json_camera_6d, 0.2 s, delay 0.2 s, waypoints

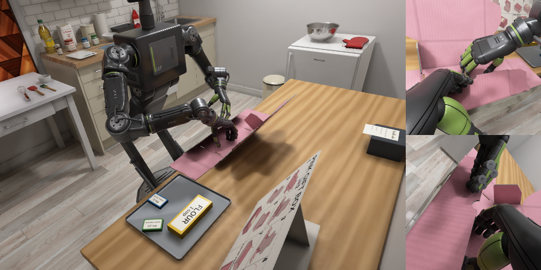R 89 25 1152, 19 87 45, 71 -44 55, 47, tips 15 16 125, 21 78 125, 4 78 125, -13 78 121, -28 80 109. L 44 -90 1232, -52 85 2, -69 -44 57, 96, tips 15 12 123, 22 -106 124, 5 -109 124, -11 -102 123, -27 -100 104. Base. Camera 1519, -7 -83 -55
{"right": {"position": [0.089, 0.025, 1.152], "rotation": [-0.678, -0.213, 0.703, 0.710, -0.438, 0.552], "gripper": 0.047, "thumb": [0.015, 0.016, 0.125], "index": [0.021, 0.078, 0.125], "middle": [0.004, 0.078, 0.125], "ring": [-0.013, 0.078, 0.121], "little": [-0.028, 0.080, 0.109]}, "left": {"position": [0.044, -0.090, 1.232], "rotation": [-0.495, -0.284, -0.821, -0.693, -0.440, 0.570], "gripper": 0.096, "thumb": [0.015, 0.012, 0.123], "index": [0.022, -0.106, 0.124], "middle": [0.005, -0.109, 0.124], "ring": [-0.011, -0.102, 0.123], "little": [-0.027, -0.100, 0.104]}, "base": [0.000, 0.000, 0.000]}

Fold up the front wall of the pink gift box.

{"right": {"position": [0.088, 0.040, 1.163], "rotation": [-0.683, -0.222, 0.696, 0.708, -0.437, 0.555], "gripper": 0.033, "thumb": [0.017, 0.021, 0.125], "index": [0.022, 0.080, 0.126], "middle": [0.004, 0.077, 0.125], "ring": [-0.013, 0.078, 0.121], "little": [-0.028, 0.080, 0.109]}, "left": {"position": [0.051, -0.083, 1.234], "rotation": [-0.518, -0.238, -0.822, -0.693, -0.447, 0.566], "gripper": 0.096, "thumb": [0.015, 0.011, 0.123], "index": [0.022, -0.106, 0.124], "middle": [0.005, -0.108, 0.125], "ring": [-0.013, -0.109, 0.120], "little": [-0.028, -0.104, 0.102]}, "base": [0.000, 0.000, -0.001]}
